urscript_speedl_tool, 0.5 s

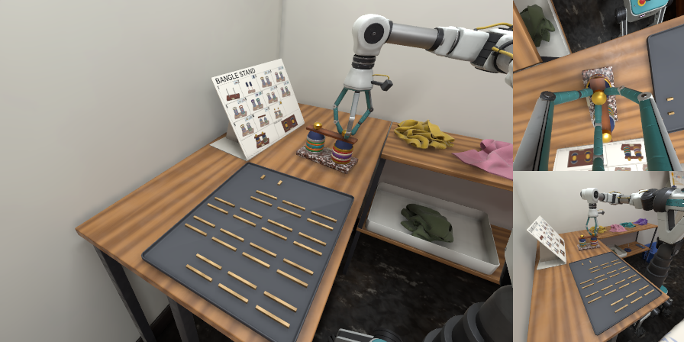R 299 363 758, 0 100 0, -98 0 -21, 27, tips 0 -19 199, 18 10 200, -18 9 199. Camera 485, 1 56 83, 100 -1 0

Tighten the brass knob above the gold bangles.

speedl(in_tool([-0.003, 0.001, -0.001, -0.01, 0.00, -2.04]), a=5)
rq_move(209)
set_thumb([0.000, -0.003, 0.000])
set_index([0.005, 0.001, 0.000])
set_middle([-0.005, 0.004, 0.001])
